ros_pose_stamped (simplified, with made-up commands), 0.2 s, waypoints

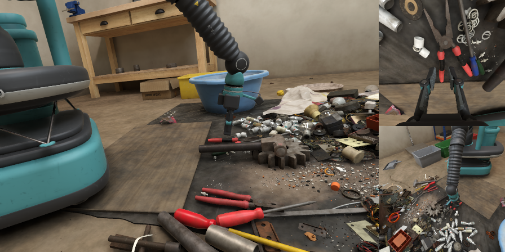R 117 633 54, -12 -15 -98, 79 -62 0, 28. Camera 750 199 314, -87 39 -29, 44 89 -11
pose: {position: {x: 0.1168, y: 0.6332, z: 0.0536}, orientation: {x: 0.895, y: 0.435, z: -0.086, w: 0.040}}
gripper: {position: 0.0279}

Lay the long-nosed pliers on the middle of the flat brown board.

pose: {position: {x: 0.1163, y: 0.6340, z: 0.0488}, orientation: {x: 0.895, y: 0.435, z: -0.086, w: 0.039}}
